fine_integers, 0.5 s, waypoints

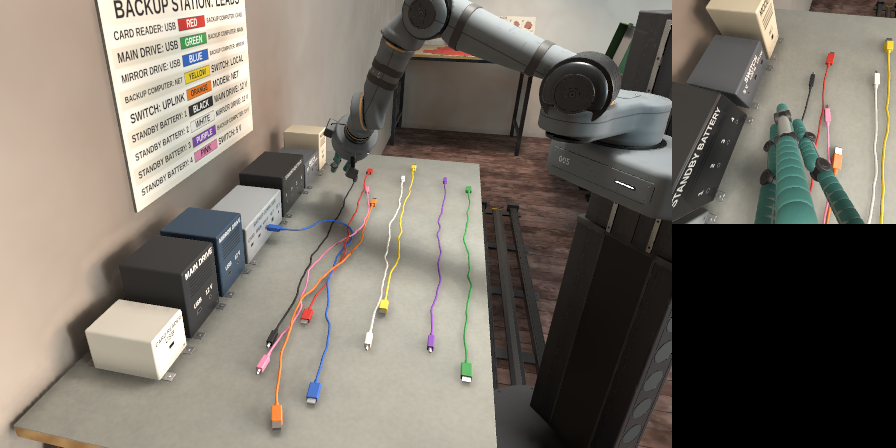R 395 -531 98, -11 -74 -67, -90 -21 37, 24. Base. Camera 900 618 552, -35 -82 -45, -92 39 1
39515,-53131,9752,19423,-13138,4557,2406,0,0,0

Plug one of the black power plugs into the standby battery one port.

30115,-62557,5936,15515,-17089,2173,2406,9,8,2
